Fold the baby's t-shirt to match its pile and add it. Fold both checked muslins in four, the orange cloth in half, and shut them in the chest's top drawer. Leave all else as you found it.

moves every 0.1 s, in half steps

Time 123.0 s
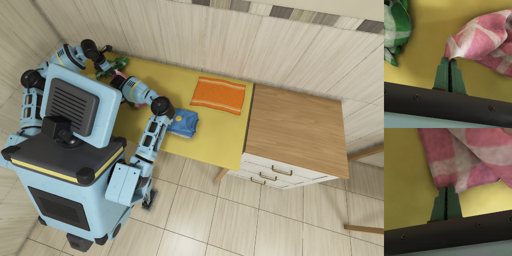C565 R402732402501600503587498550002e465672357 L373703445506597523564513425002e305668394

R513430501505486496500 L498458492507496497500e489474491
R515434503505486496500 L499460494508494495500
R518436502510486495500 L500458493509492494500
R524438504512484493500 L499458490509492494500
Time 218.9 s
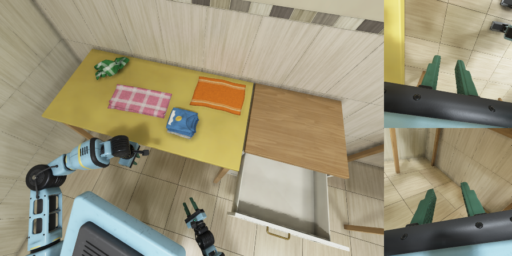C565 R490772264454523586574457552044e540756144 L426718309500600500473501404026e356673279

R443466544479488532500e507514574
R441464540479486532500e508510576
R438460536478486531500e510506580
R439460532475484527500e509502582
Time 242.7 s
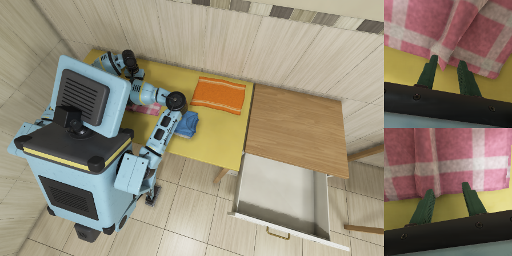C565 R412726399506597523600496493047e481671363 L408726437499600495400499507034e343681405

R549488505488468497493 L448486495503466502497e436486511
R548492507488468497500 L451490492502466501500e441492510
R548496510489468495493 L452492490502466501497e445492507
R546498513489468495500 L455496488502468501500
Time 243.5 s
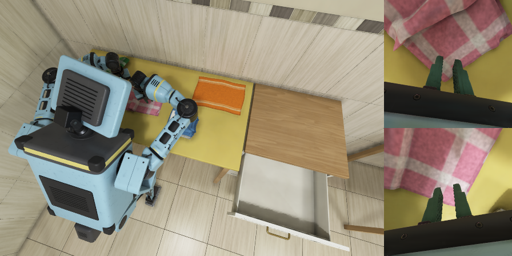C565 R432725405501600508590496543020e494675356 L389725432500600498410499457018e318678407

R541516522490468501494 L462516478502468501496
R538520522490466501500 L464520474502468501500e456502495
R535522523490468501500 L467520474503470499500e457498493
R522514514493482500500 L479512484500480500500e476502496
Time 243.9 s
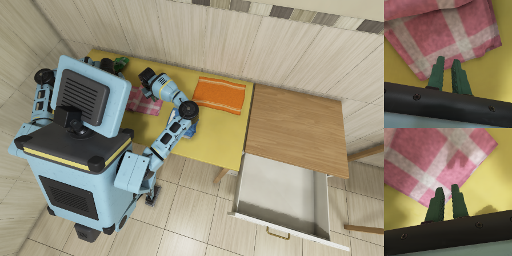C565 R440729409499600500578500563014e495679356 L382729426500600500422500437014e308679406

R507504504498494499500
L501502498500500500500
R500500500
hold
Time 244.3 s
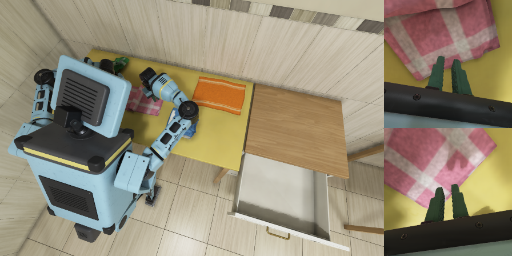C565 R441730410500600500577500564014e495679356 L381730426500600500423500437014e307679406

R500504500 L499502502
R500522500 L500520500
R500542500 L500540500
R500546500 L502544501
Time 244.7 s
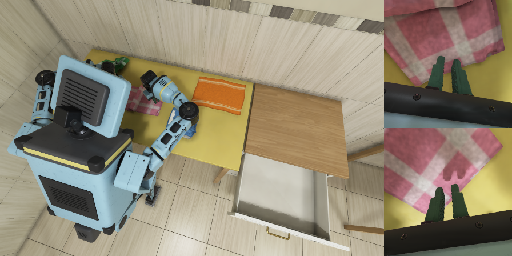C565 R440736410500600500577500564014e495681356 L381735426500600500423500437014e307682406

R500538500 L500536500
R500526500 L500526500
R502516501 L498518499
R506508499 L494508501
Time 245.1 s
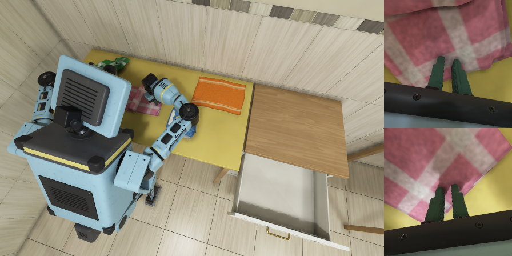C565 R441741410500600500577500563014e496685356 L381740426500600500423500437014e307685406

R511502498 L488502504
R519502496 L480502506
R525502495 L473504504
R528502494 L472502506
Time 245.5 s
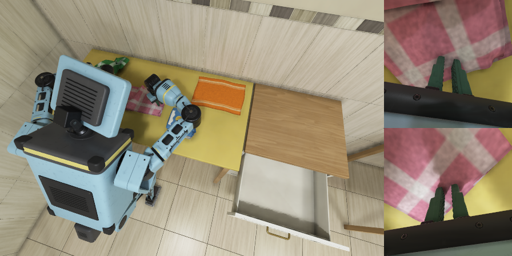C565 R445741409500600500577500563014e498685354 L377740427500600500423500437014e303685406

R529502495e517494485 L471502508e476494494
R529502495 L471504508
R525502495 L475502505
R515494495 L484496502
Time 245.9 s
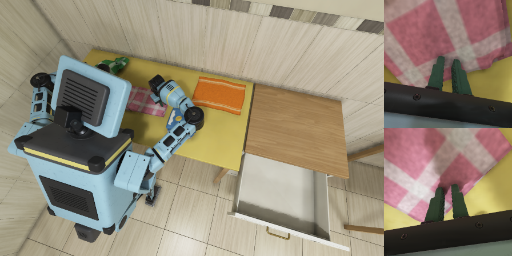C565 R451741408500600500577500563014e502684350 L372740428500600500423500437014e298685405

R506484499500500500506 L494486501500500500506
R497462501 L502464501
R489444498500502500514 L508446503499502502518
R468446484503514499500 L531448518497514501500
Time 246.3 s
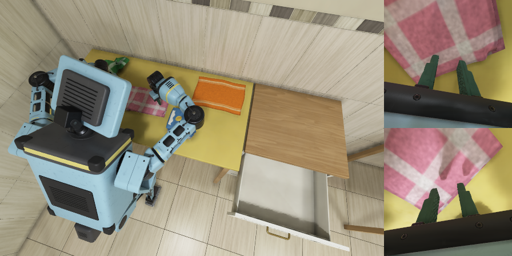C565 R449732407500600501579500562032e502681350 L373732429500600500421500438032e299682404

R444460469506528499512 L553462532493528500511
R435472465507534500500 L563472536493534500500
R436476470509534501511 L562478533493534500512e580486509
R437482476507532500500 L561482528496532500500
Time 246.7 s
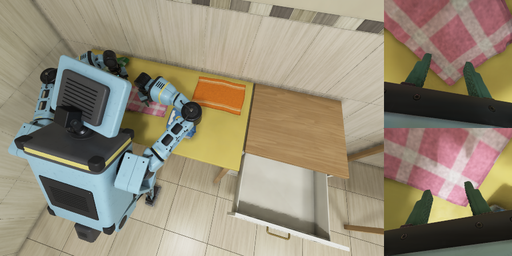C565 R435725400501600507591496540055e499676352 L386725437499600494409496460055e315679407

R441488481507532500509 L558488521496532500508
R443494489507534500500e466482523 L555496514494534498500
R444500495508534503507e463484524 L554502509494534498507
R446506498508534503500e463490524 L553506506495534497500
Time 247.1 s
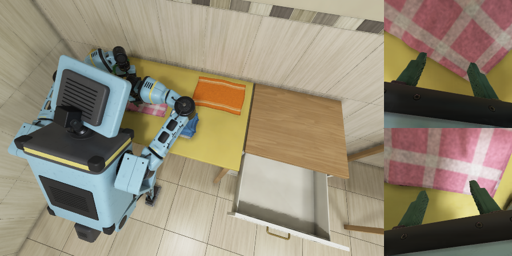C565 R423725397503599512599495516071e491672357 L398725439497599490401496485071e331679407

R450510501505534503506e460492524 L553510503495532497507
R447514504507534504500e460496524 L552514500495532497500
R448518507507532504507e458502525 L550520499495534497506
R451526506505532503500e458508525 L548526495495534497500
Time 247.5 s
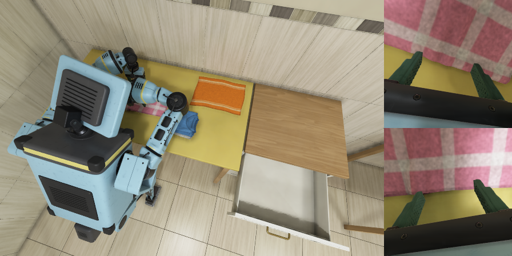C565 R411728398504599515599498490084e482671363 L409728439496599486401498510084e346681404

R456526509506532502500e461512523 L543528492497530498500
R472516506505520503500e474510514 L528518494499520497500
R492508502e493502503
Re501496498 L502498501500500500500
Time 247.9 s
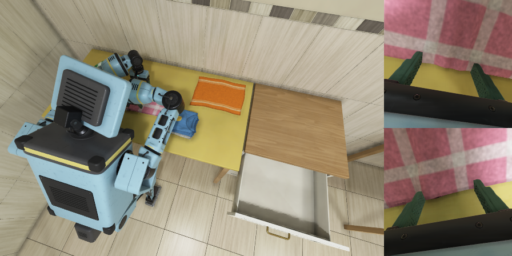C565 R406731399504599517598499478084e477673366 L414731439496599485402499522084e354683401

L500498500
R500498500
R500502500 L500504500
R497518505 L502518501
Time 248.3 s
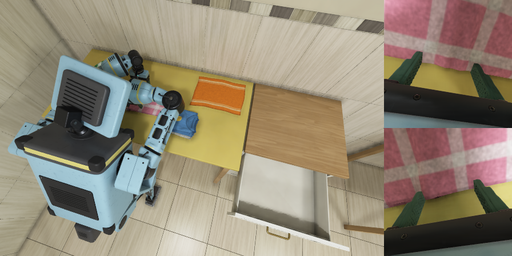C565 R406732399504598517598500478084e477673366 L414732439496599485402499522084e355683401

R496534507 L503532499
R495538504 L503534499
R499532502 L500528500
R500524500 L500524500
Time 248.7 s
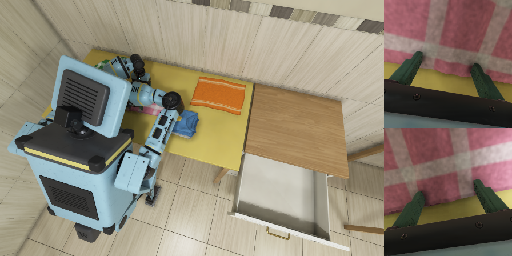C565 R406739400504599517598499478084e476677367 L415739438495599485402499522084e355687401

R500518500 L500518500
hold
hold
L500506500
hold
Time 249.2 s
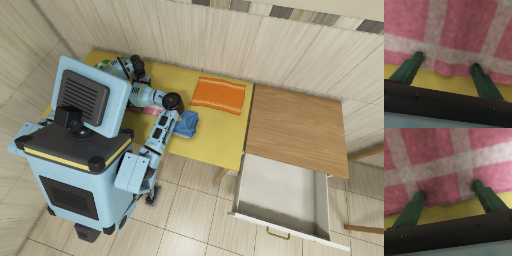C565 R406740400504598517598500478084e476678367 L415740439496599485402499522083e354688402

R500504500499500497492 L500506500500500500492
hold
L498506499499500502500
hold
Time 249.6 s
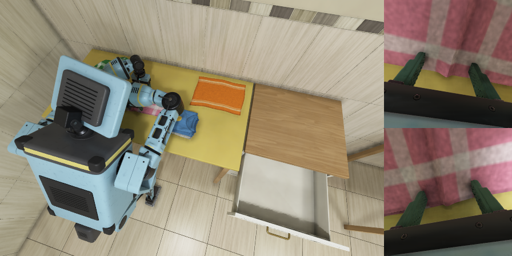C565 R406740400504598517598499478076e476678367 L415740438496599485402500522076e354688402

L500506500
R500506500500500500490 L500506500499500502490
hold
R503504499
hold
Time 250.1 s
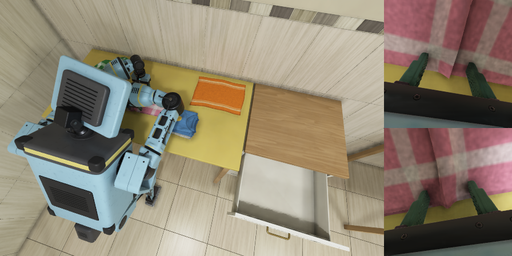C565 R405740400504598518598500478066e476678367 L415740438496599485402500522066e355688402

R503504499498500499491 L498506499500500500492
hold
hold
hold
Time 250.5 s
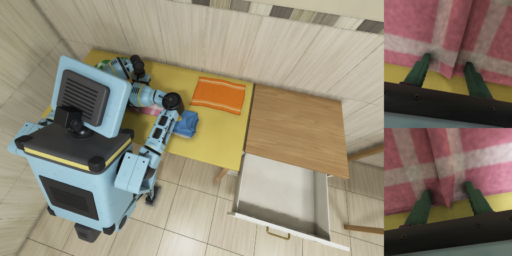C565 R406740400504598517598500478057e476678367 L415740438497599485402500522058e354688402

R500504500499500497490 L499506502499500502490
R500504500499500497490
L500506500
hold
